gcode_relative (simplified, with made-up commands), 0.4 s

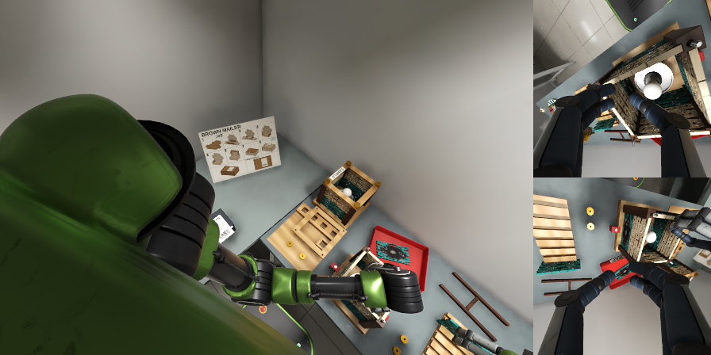R 389 -343 322, 22 37 -90, -11 93 36, 19, tips 0 -19 145, 12 18 146, -12 18 147. L 364 -148 228, -10 -30 -95, 69 67 -28, 20, tips 0 19 145, 12 -18 146, -12 -18 146. Base. Camera 87 46 993, 44 38 -82, 66 -76 0

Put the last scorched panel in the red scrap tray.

T1 G91 G1 X0.0 Y0.0 Z0.0 A0.0 B0.0 C0.0 S19.7
T2 G91 G1 X8.8 Y-10.7 Z4.5 A-9.0 B7.2 C26.2 S19.6
